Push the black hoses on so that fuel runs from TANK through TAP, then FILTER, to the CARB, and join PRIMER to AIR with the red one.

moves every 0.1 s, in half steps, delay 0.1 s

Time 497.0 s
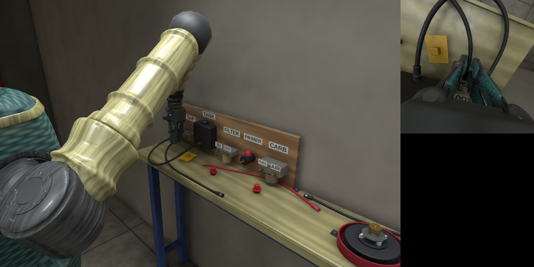C521 R470623551500600499431500573012e492509448

R512498514501502498500
R515498516504502498500
R519500519505500496500e506510502
R522500521e503508502
R522500524e500506503
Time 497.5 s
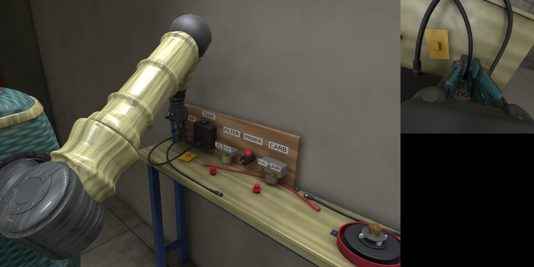C521 R473623553500600499432501573012e493511449

R519498521505500496500
R519498519
R512498514
R505498506504498498500
R500498503503500500500
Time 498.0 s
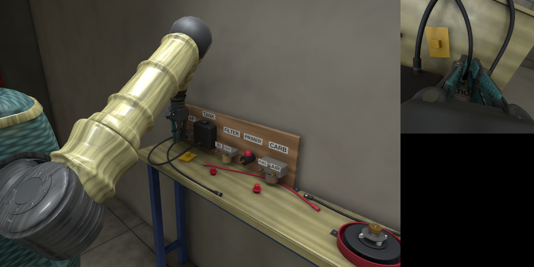C521 R473623554500600499432501573012e493511449

R497498498502500501500
R495498496
hold
hold
R497498498500500500514
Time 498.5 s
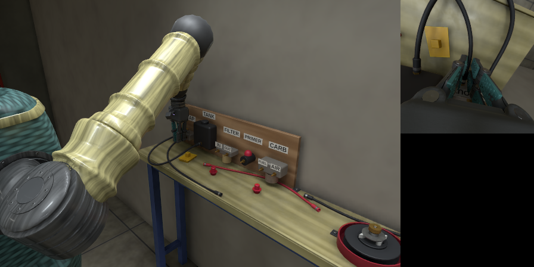C521 R474623554500600500432500573012e493510448

hold
hold
R498500499
R495494496
R491478491
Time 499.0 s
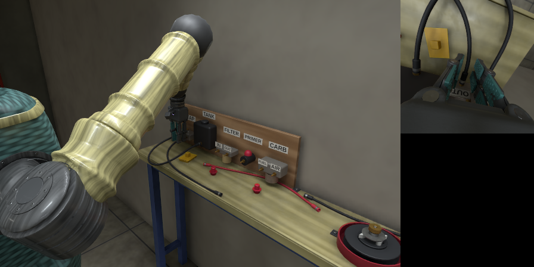C521 R473623553500600500431500573026e493510448

R485468479
R483466463498498499500
R492474457498492499500e514468471
R508484461498482499500
R522496466498472499500
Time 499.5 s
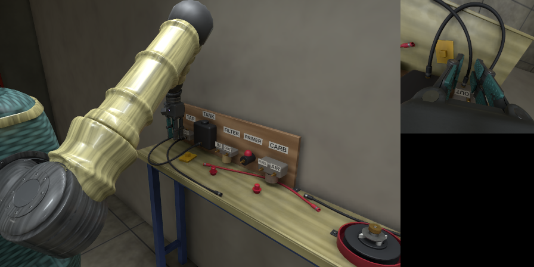C521 R470616545501600500428501570026e493502443

R526502472498466499500
R526502472498462499500
R528502471498462499500
R528504471497462498500e538506478
R529504474497462498500
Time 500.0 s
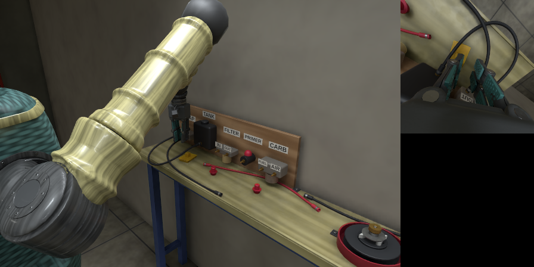C521 R478616536503600499408503539026e504501435

R527506473498462499500
R527504473500464497500
R530502472500464497500
R529502474500462497500
R529506474500462497500e536508474
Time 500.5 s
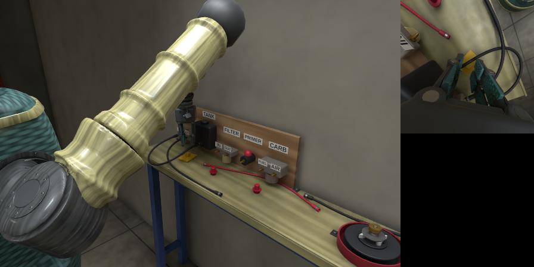C521 R486618530505600500400505507026e512502430

R529506474500464497500e537508473
R530504472500464497500e534506470
R527502473500462497500e531504471
R526506474500462497500e533506472
R526508477501464498500e533508472
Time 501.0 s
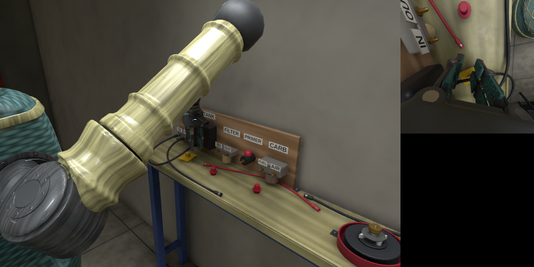C521 R493619522507600502404508472026e521503422

R524510478501464498500e530510472
R523508479502462497500e529510474
R519510484502462497500e528512478
R517514487501462498500
R513518489501462498500
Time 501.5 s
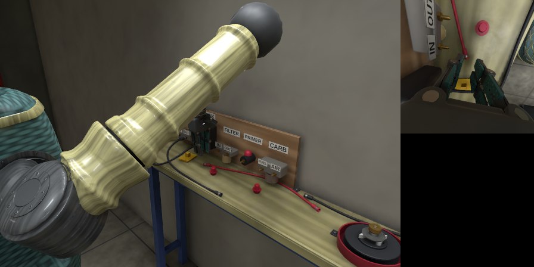C521 R500622517508599507421510440026e530506415

R510518493501464498500
R507516498501464498500
R502514501501464498500e519522491
R500512503502464497500e519522491
R499510502503464500500
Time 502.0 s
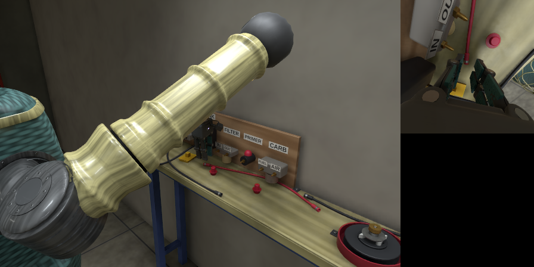C521 R502626516507599510447512416026e535511412

R500508500503468500500
R500506500501478498500
R499502502500488500500
hold
R500500500
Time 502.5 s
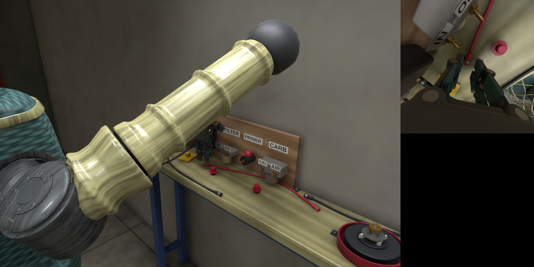C521 R502628516505599513466514407026e538514410

hold
hold
R500506500500502500495
R502516501
R502528504500502500500
R502534507
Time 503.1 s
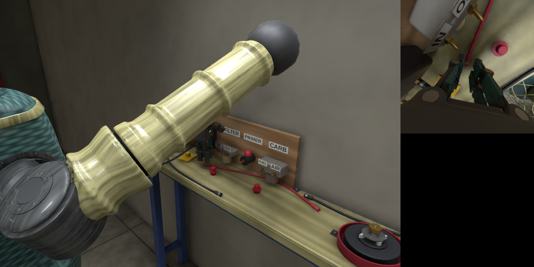C521 R502631516505599513465514407021e538516412

R502532504500502500500e503520512
R502522501
R502512501
hold
hold
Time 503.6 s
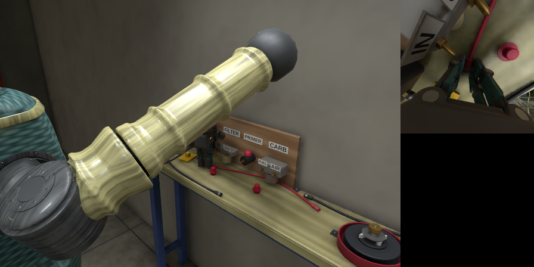C521 R503637517505599513464513408021e538519414

R500500500501500498488
hold
hold
hold
R497500500
R487500498
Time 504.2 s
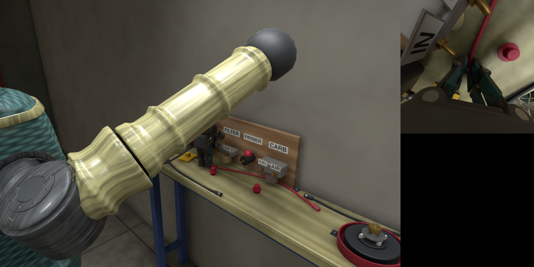C521 R503637517506599513464514408012e538519414

R475500494
R463500490
R457500488
R463500490
R475500494499500502511e496500505
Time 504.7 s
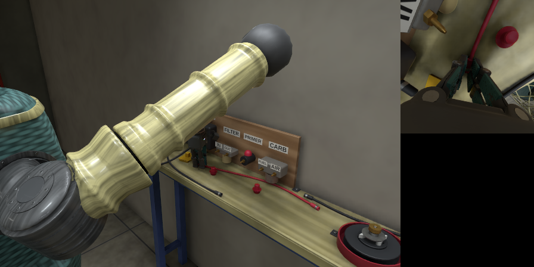C521 R496637515506599513464515408013e535516416

R488498499e503506500
R498498499
R507500498496500502500
R515502496493500502500
R525504493489500505500
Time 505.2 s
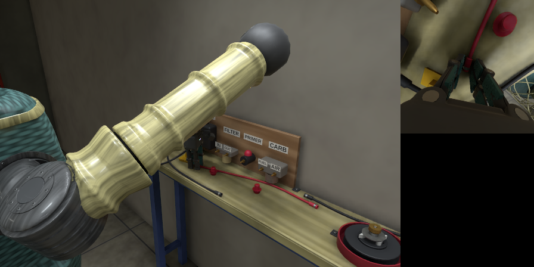C521 R493637514505599512464513408024e535516416

R527504490484500505500
R522506494485500507500
R512504497490500503500
R510504497
R503504500500500500476
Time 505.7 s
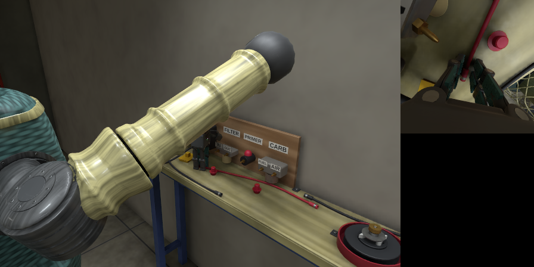C521 R499637513500600500463500407024e538520416

R501504498500500500500
hold
hold
hold
hold
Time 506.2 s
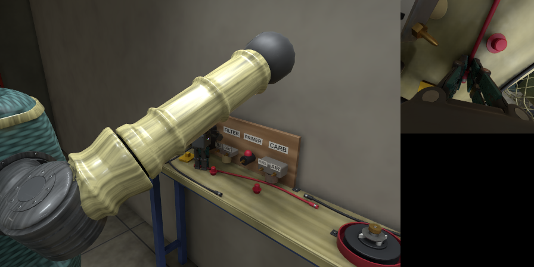C521 R499638512500600500463500407012e538521415

R500492500
R498480499500504503500
R497462498502512507500e511490478
R498448496504520508500e515484466
R501444491506528509500e514480461
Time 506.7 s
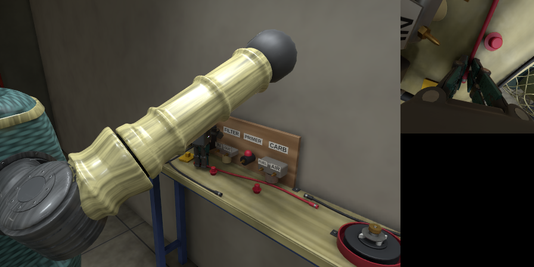C521 R499633512498600501459500409012e539519413

R505446486505532511500
R518436479501534506500
R532426466498534499500
R541420458495532494500e497446443
R544418453490530490500e493448448
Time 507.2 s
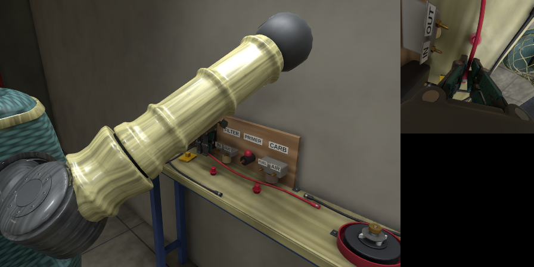C521 R504614506494600506432500427012e541507396

R547420453487530488500e487448453
R550420452485528489500
R550420452484526488500
R551420450483524490500
R551422451481524489500e482462467
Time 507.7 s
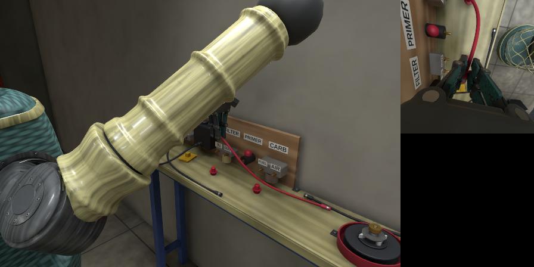C521 R517592492504600494415500447012e537493384

R554422450480526490500e485468469
R555424451481526491500e485468469
R555426451483528493500e485470469
R557430450486530495500e488476466
R557436452490532497500e493482462
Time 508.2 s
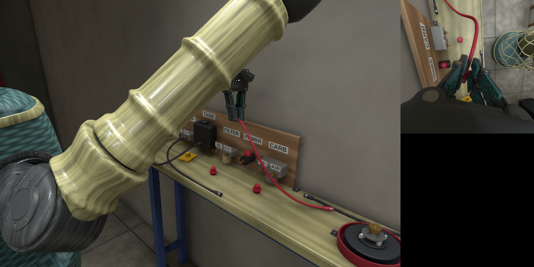C521 R531573480507598479405500468012e535487376

R551454460498534499500e501492461
R544476473506534499500e509500460
R531504485514528501500
R518526499520524500500
R507546508524524498500
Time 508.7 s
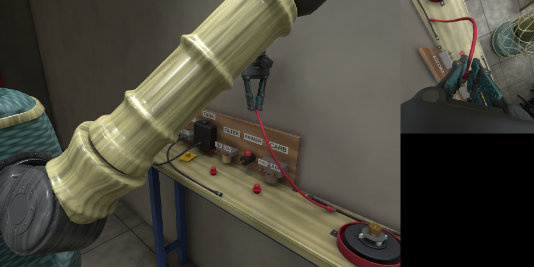C521 R544565471500598482400500500012e537486362

R497560515524528498500
R487572518520530497500e515514489
R483580520514532498500
R477588521511534498500
R472590522508534499500e497504535
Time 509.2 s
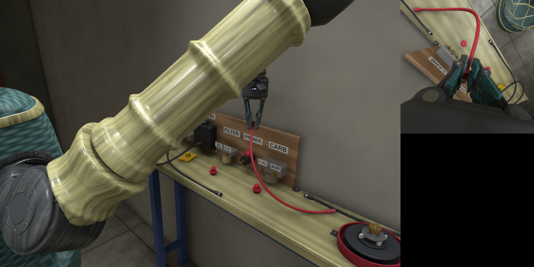C521 R542581474500600499403501525012e540489360

R467590521504536498500e492504549
R465592521503536500500e489502559
R465592521500536500500e486504567
R465588521499534502500e485508571
R467578518499530502500e486510564
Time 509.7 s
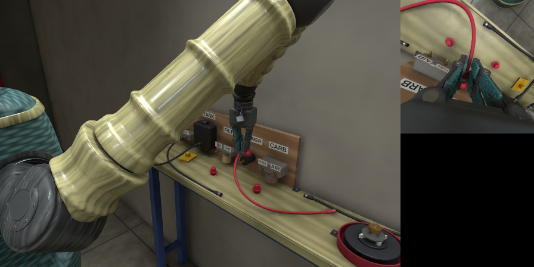C521 R534606480501600502417500556012e537489375

R472564514499526502500e487510555
R479546509499518502500e491510543
R485532507499512502500e496508529
R492516504500508500500e497504515
R497506500e499502504
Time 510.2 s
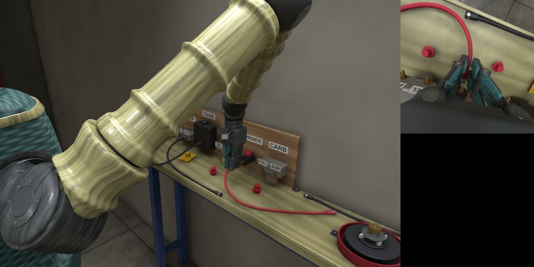C521 R527623484500600500431500573012e534492389

hold
hold
hold
hold
hold
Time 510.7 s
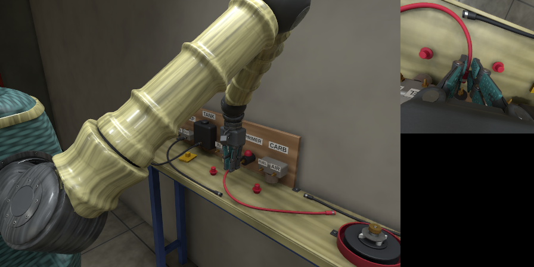C521 R527623484500600500432500573012e534492389

hold
R504500508
R510500517
R511500518
R511500515
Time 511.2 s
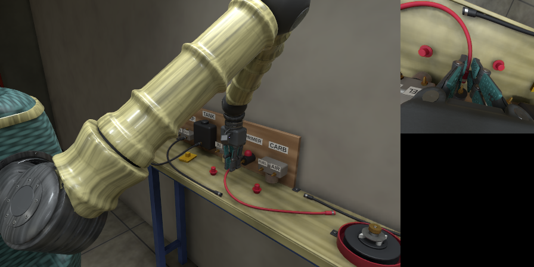C521 R528624486500600500432500573012e534493390

R511498515
R512498514
R512500514
R514500515
R519500519504500498500
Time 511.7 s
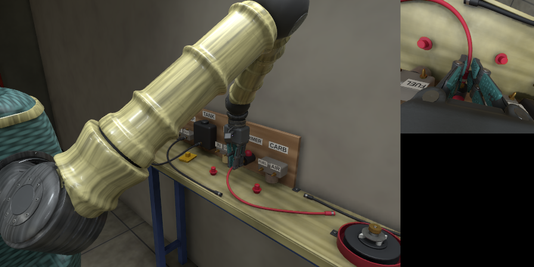C521 R531624489500600499432500573012e535495393

R520500520505500496500
R524500525
R527500527505500494500
R524500522
hold
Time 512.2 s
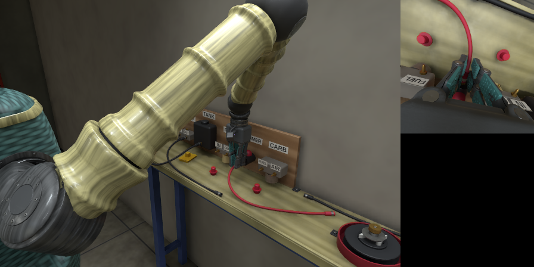C521 R533624491500600499432501573013e535496394

R515498513e502500494
R507498508505500496500e503498490
R503498502504500498500e500494493
R498498499503500500500
R497498498
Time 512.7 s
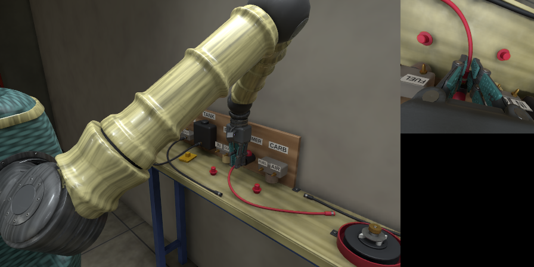C521 R533624491500600499432500573012e536496394

hold
hold
R496498499500500500514
hold
R498498499
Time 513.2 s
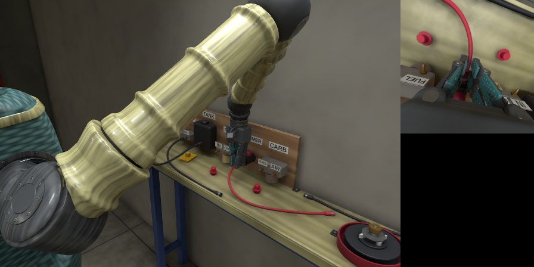C521 R533624491500600500432500573015e535496393

hold
hold
R495488496
R489474492
R485468487500504500500
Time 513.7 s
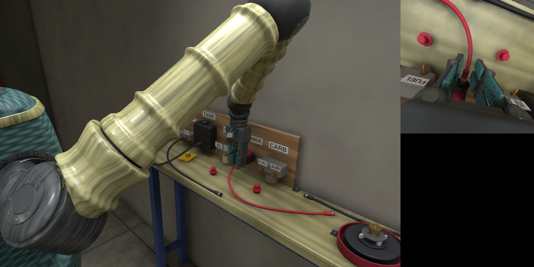C521 R533623490500600500432500573026e535495392

R482470484500510500500
R480474483500520500500
R478476479500530500500e478470486
R474484474498536499500e474468488
R471496472498538499500
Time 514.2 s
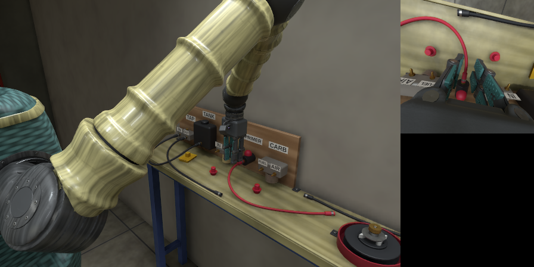C521 R528615486500600501443500582026e531487388

R470508473500540500500
R473514473499540502500
R476516472499538502500
R474520474500538500500e473480510
R476522475500538500500
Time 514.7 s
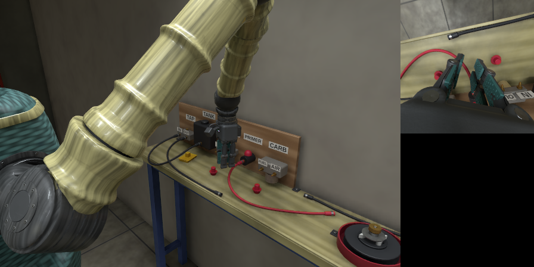C521 R520617478500600500477500597026e522479389

R476522478500538500500
R479522477500538500500
R480520480500538500500
R483516483500538500500e469486519
R485516484498538499500e470488520
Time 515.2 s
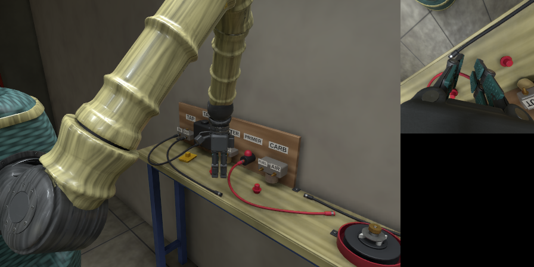C521 R514624472500600500517500599026e511473395

R486514485500538500500e467488521
R487512488500538500500e467488521
R489510487500538500500
R490510490500538500500
R491508491500538500500
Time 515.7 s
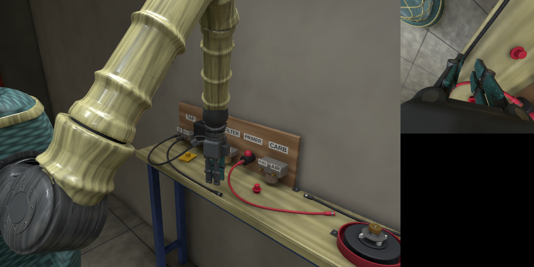C521 R511627468500600500548500588026e504471399

R493506492500536500500
R494504495500528500500
R497504498500520500500
R498502499500510500500
hold
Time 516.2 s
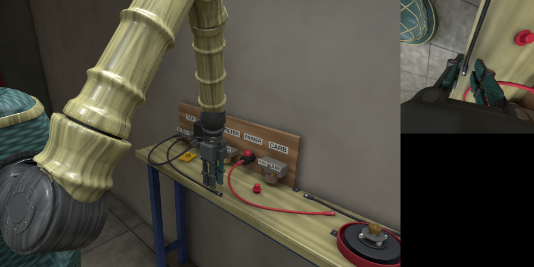C521 R509629467500600500572499570026e496469404

hold
R501512498500492500496
R501524498500486500500e521518508
R501532498500490500500
R502530501500496500500
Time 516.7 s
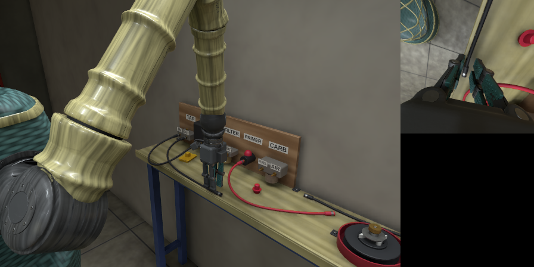C521 R509632466500600500569500573022e498471405

R507516510
R516504519
R521500523
R521502523
R514512515
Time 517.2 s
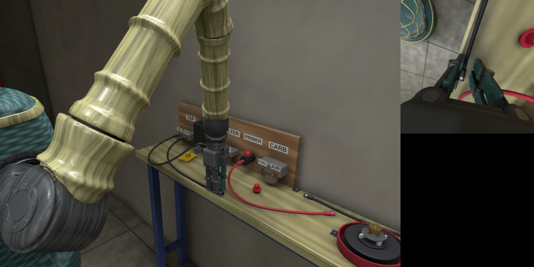C521 R512635469500600500567500574023e501475408

R505522504
R501526498
R500526500502498501477
R503524502503498500500
hold
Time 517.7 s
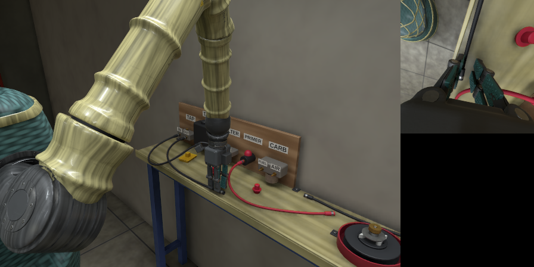C521 R513635470500600499567501574022e502476409

hold
R502524497502500501500
hold
hold
hold
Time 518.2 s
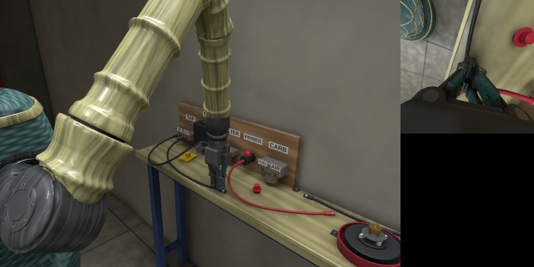C521 R513635471501600500567500574000e501475410

R501508498
R500492500e508496486
R497480498e503490480
R492472494500500500526e495484479
R494476495
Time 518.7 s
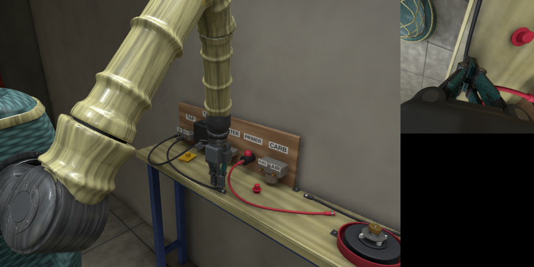C521 R513632471500600500567500574000e501474407

R497484498
hold
R498498499
hold
hold
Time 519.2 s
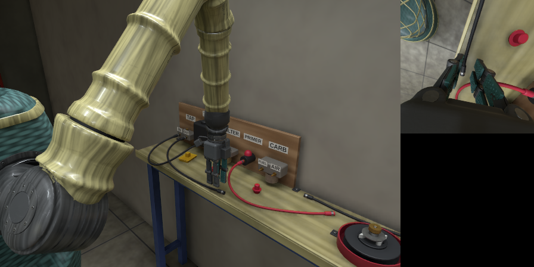C521 R512629470500600500567500574026e500472404

hold
hold
hold
hold
hold
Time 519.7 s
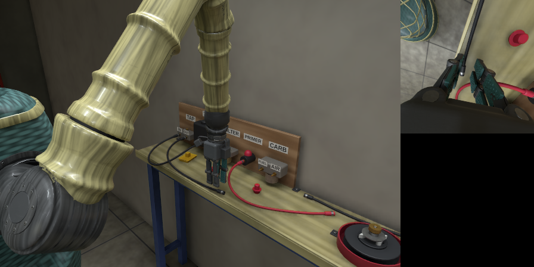C521 R512629470500600500567500574026e500472404

hold
hold
hold
hold
R498514493500492500497
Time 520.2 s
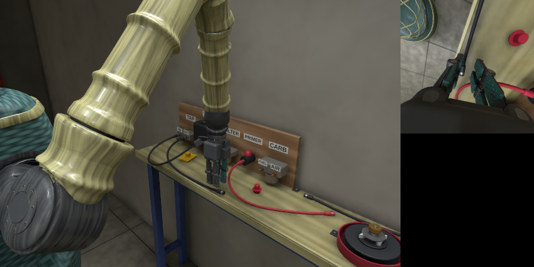C521 R512629470500600500567500574026e500472404

R497530488500484500500
R499534492500488500500
R500528497
R498514499
hold
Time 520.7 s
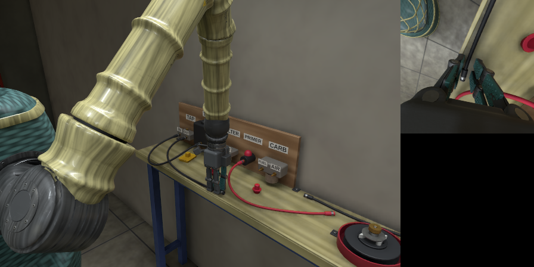C521 R512636469500600500561500579023e502475408

R500504500500500500486
hold
hold
hold
R505502506501508498500
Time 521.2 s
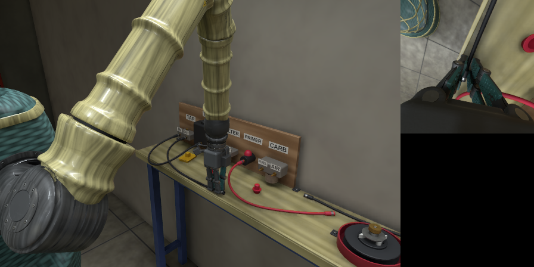C521 R512636468500600500561500579012e503475408

R515502516501520498497
R516504519500522500509
R509508511e506510509
R503510502e506508505
R500508500e502504507
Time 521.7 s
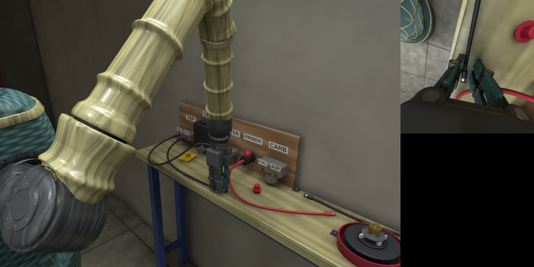C521 R514637471500600500570500571021e502476410

R499508502501500498479e499504509
R499506502
R500506500500500500500
R500504500
hold
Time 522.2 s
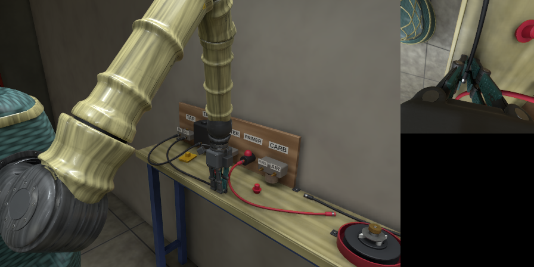C521 R514637471500600500570500571012e502477410

hold
R499490502
R499474502500498500500
R498458503500490500500
R496448502500482500500
R495440504500474500500e509478450
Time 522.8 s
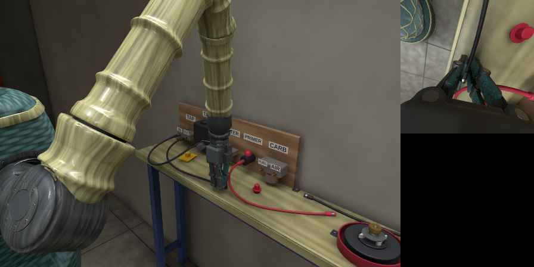C521 R514633471500600500568500573012e502474407

R494436505499466502500e516480445
R494434508499464502500e516484447
R492434511500464500500e517486450
R490438520500462500500e517492460
R490444530500462500500e517500473
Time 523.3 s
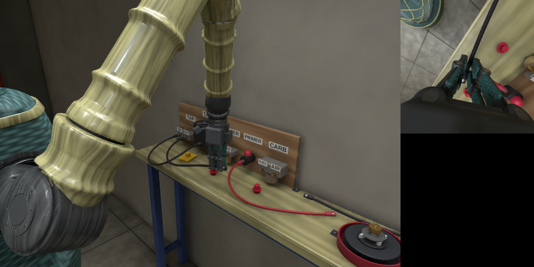C521 R513615473500600500543500590012e505468393

R490458547500464500500e519512494
R490472557500464500500e519520514
R490486565500464500500e520526530
R491496567500464500500e522532538
R491504567500464500500
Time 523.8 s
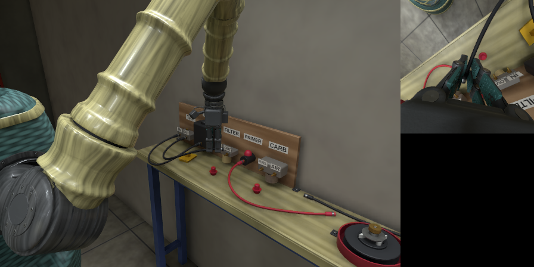C521 R510605486500600500509500600012e510472393

R489510566502464501500
R486520559502464501500
R487532552500464500500
R488542541501464498500e519544541
R489548529503462500500e522542531
